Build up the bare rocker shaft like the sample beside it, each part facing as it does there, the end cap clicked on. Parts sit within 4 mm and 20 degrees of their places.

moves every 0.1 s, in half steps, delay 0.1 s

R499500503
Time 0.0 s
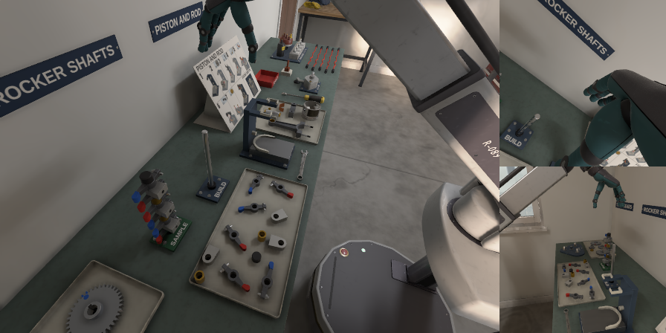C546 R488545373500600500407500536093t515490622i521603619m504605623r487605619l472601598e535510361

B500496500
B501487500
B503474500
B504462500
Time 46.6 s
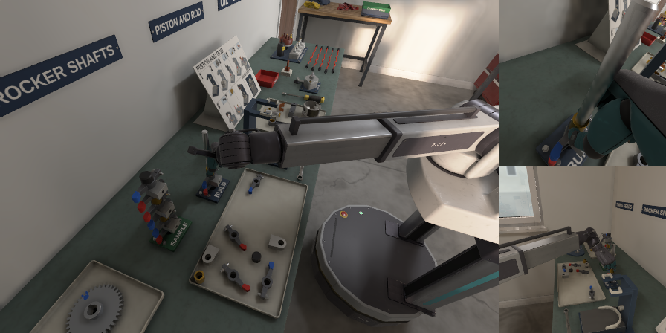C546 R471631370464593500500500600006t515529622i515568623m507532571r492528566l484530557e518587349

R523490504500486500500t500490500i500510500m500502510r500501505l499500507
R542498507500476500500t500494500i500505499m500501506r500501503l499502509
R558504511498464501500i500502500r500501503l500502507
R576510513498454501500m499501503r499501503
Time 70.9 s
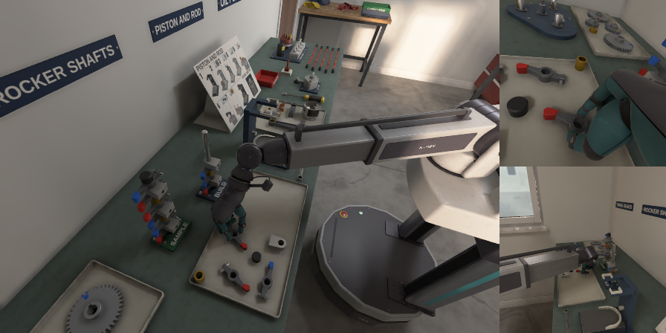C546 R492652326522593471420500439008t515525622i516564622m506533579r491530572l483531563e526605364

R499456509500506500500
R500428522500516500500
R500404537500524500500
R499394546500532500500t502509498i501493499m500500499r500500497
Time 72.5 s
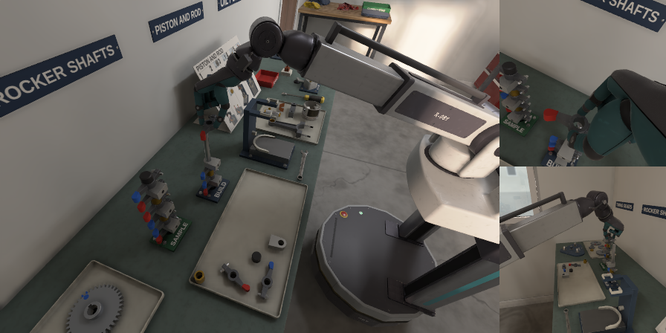C546 R474585369489593465405500531007t515526622i516564622m507532570r492529564l483531557e532548381

R486528514501506502500
R494518507
hold
R501500502
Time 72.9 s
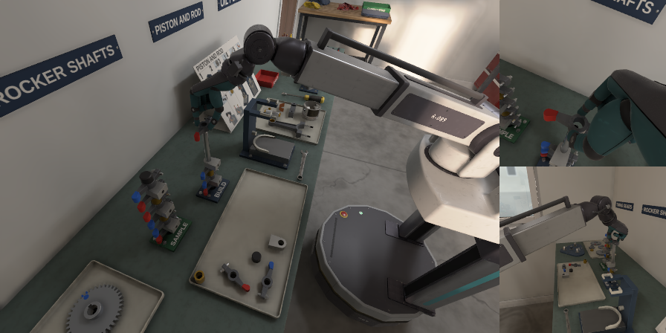C546 R471589371487593466406500535007t515526622i516564622m507532570r492529564l483531557e529552383

hold
hold
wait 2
R499502498
R499504498
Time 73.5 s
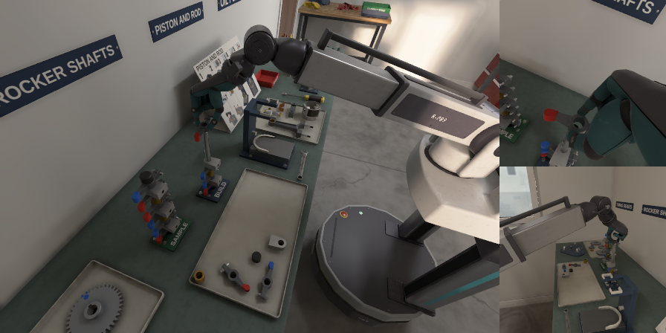C546 R471589371487593466406499535007t515526622i516564622m507532570r492529564l483531557e529552383

R500508500
R501510502
R501510502
R499510503
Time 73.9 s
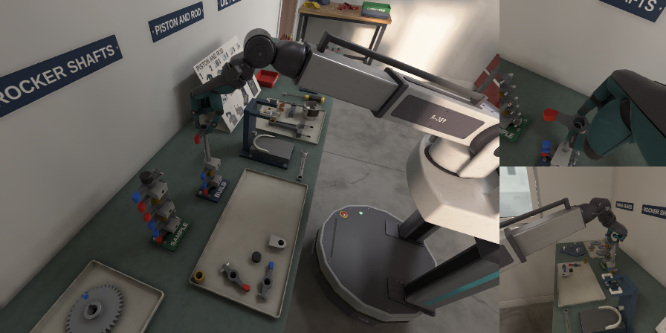C546 R471591371487593466406499535007t515526622i516564622m507532570r492529564l483531557e529553382

R499510503
hold
hold
hold
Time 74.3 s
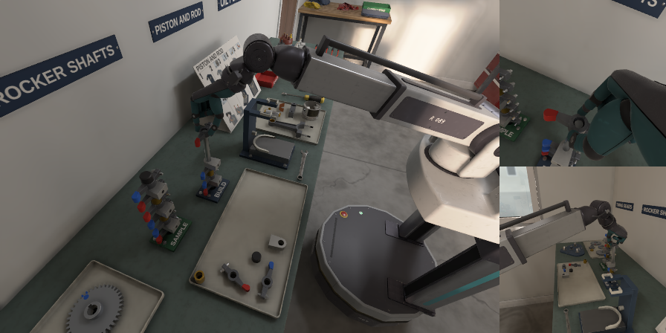C546 R471593371487593466406500535007t515526622i516564622m507532570r492529564l483531557e529555382

R501518504
R501542504
R499562503
R499574503500502500500
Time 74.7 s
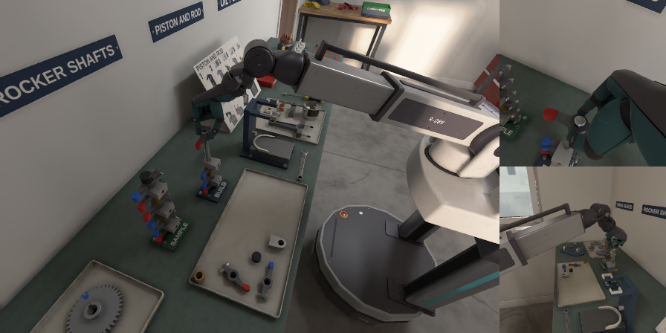C546 R471598371487593466406499535007t515526622i516564622m507532570r492529564l483531557e529559382

R501572504
R501562504
R499544503
R499528503
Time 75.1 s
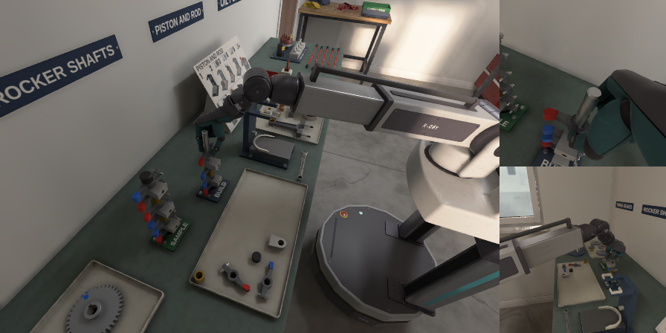C546 R471613371487593466406499535007t515526622i516564622m507532570r492529564l483531557e530572382

R501512502
hold
hold
hold
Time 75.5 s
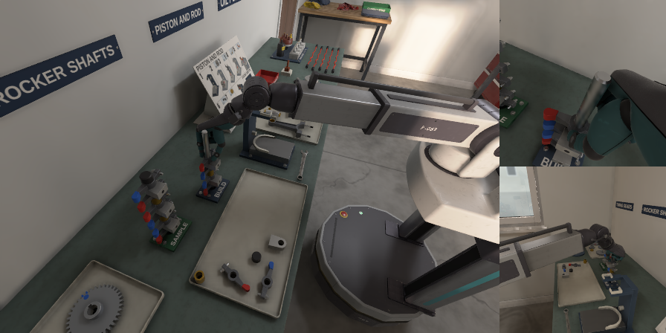C546 R471617371487593466406499535007t515526622i516564622m507532570r492529564l483531557e530576382

R499500503t501507499i501494499r500500499
R499502503t500499500i500499500r500500501
Ri500501500r499500500
Rr500500499
R501498502t500500499i500501500r500500499
R501496502t500499500i500501500
